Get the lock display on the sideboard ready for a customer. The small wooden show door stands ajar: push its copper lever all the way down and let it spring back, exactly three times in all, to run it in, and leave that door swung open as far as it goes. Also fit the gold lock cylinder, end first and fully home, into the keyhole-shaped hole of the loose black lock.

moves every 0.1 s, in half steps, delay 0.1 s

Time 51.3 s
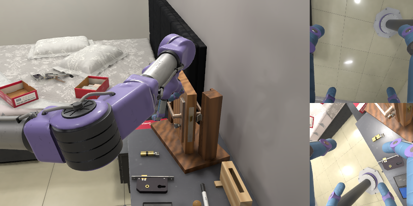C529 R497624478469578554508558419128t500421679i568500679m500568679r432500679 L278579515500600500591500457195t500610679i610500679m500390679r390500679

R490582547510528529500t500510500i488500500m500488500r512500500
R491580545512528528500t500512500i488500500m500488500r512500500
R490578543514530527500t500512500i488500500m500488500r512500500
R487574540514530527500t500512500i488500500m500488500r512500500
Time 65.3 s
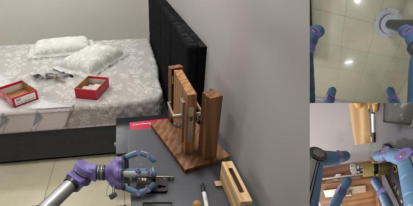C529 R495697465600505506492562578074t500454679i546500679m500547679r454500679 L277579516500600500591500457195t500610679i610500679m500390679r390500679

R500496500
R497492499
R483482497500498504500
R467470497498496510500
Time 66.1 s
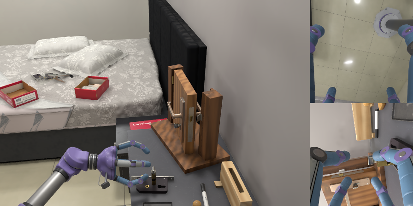C529 R488681465597519512478561576074t500454679i546500679m500547679r454500679 L277579516500600500591500457195t500610679i610500679m500390679r390500679

R518416500498492519500
R527422500498490519500
R529432503497492517500
R526448503497494513500
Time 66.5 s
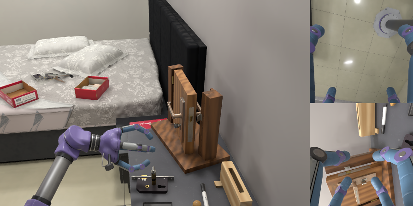C529 R493665465593532518465559573074t500454679i546500679m500547679r454500679 L278579515500600500591500457195t500610679i610500679m500390679r390500679

R517470503499498507500
hold
hold
R500502500500500500500
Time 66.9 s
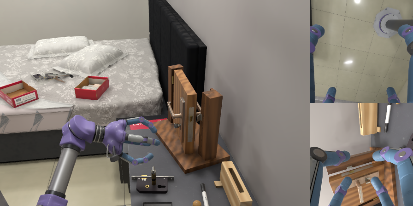C529 R495661465592535519463558572074t500454679i546500679m500547679r454500679 L277579516500600500591500457195t500610679i610500679m500390679r390500679

hold
hold
hold
Rt500510501i498500502m500498502r502500502
Rt500530501i500502507m500500507r500501507
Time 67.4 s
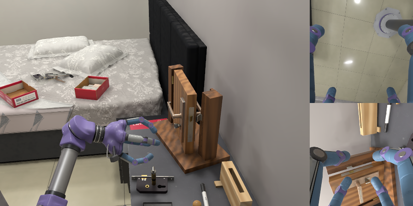C529 R495662465592535519462558572073t500454679i546500679m500547679r454500679 L277579516500600500591500457195t500610679i610500679m500390679r390500679

Rt500554493i490504508m499490508r510503508
Rt500564479i484504507m499484506r516503506
Rt500545480i488503504m499487503r512502504
Ri492502501r507501501
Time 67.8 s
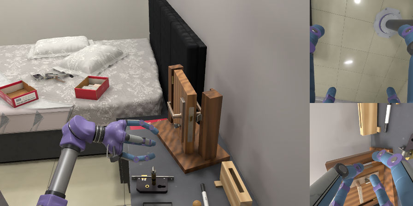C529 R495662465592535519462558572003t500516669i538504689m499538688r462503688 L277579516500600500591500457195t500610679i610500679m500390679r390500679

Rt500506495i495501500m500495500r505501500
Rt500499501i494499496m500494496r506500496
Rt500492506i492497483m501491484r508498483
Rt500478515i497496462m501496462r502497461
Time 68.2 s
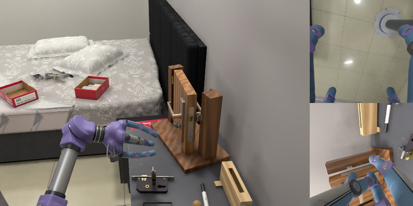C529 R495662465592535519462558572000t500526662i529505687m499531687r471503687 L277579516500600500591500457195t500610679i610500679m500390679r390500679

Rt500480513i508496450m501504451r497497452
Rt500476515i510497465m501498457r489498462
Ri509499484m500504475r490499481
Ri506500497m500505493
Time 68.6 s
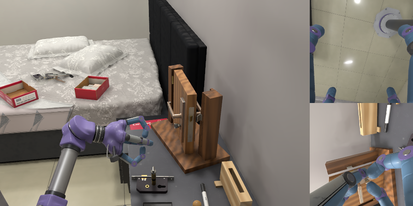C529 R495662465592535519462558572007t500503677i530500637m500530637r471500636 L277579516500600500591500457195t500610679i610500679m500390679r390500679

Ri503500496m500504497r496500498
R499500503i502500496
R504496525497496504500
R510492551494492505500
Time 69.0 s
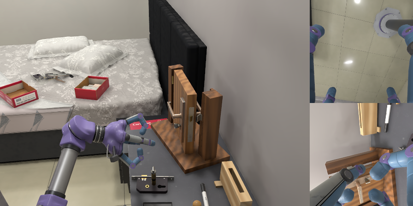C529 R495662466591536519462558572015t500500679i534500633m500534632r466500632 L277579515500600500591500457195t500610679i610500679m500390679r390500679

R516488577490488507500
R520486593488486508500
R521484604488484511500
R522484605488484511500
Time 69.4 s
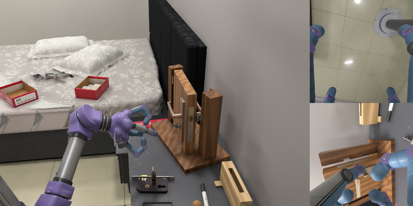C529 R499659483587543524453561564015t500500679i534500632m500534632r465500632 L277579515500600500590500457195t500610679i610500679m500390679r390500679

R521484604489484510500
R521484604488484508500
R521484604488482508500
R521484604488482511500
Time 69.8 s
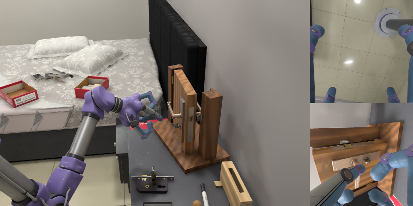C529 R504656506581551529441562552015t500500679i534500632m500534632r465500632 L277579516500600500590500457195t500610679i610500679m500390679r390500679

R521484604488484511500
R522486605489484510500
R523492598488482511500
R525498586488480511500
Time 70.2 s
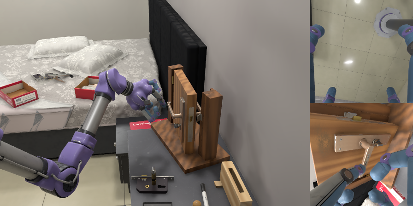C529 R508653529572561533431562538015t500500679i534500632m500534632r465500632 L277579516500600500590500457195t500610679i610500679m500390679r390500679

R525512559488482511500
R524526530488484511500
R521528510490486507500
R513518503496490504500
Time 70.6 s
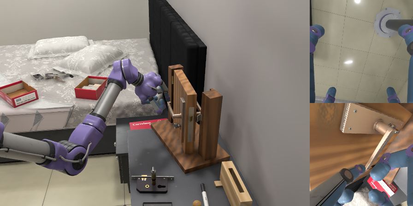C529 R513657540563569535422559523015t500500679i534500632m500534632r465500632 L277579516500600500591500457195t500610679i610500679m500390679r390500679

R506510499
hold
R500502500
R500500500498500501500
